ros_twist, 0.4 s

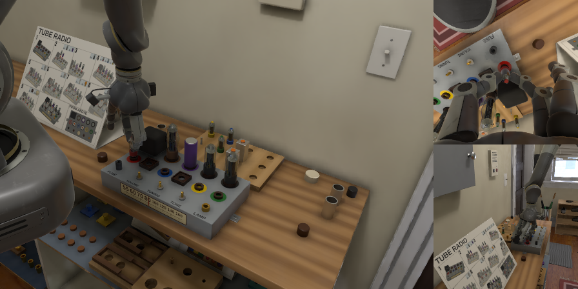R 424 282 113, 2 6 -100, 17 98 6, 14, tips 0 -19 175, 30 94 177, 0 18 178, -30 103 173. Base. Camera 53 -463 610, 57 63 -52, 77 -63 7

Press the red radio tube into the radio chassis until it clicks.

twist: {linear: {x: 0.001, y: -0.001, z: -0.017}, angular: {x: 0.00, y: 0.00, z: 0.00}}
gripper: {position: 0.000}
thumb: {thumb_x: 0.000, thumb_y: 0.000, thumb_z: 0.000}
index: {index_x: 0.000, index_y: 0.000, index_z: 0.000}
middle: {middle_x: 0.000, middle_y: 0.000, middle_z: 0.000}
ring: {ring_x: 0.000, ring_y: 0.000, ring_z: 0.000}
cmd_vel: {linear: {x: 0.000, y: 0.000}, angular: {z: 0.000}}
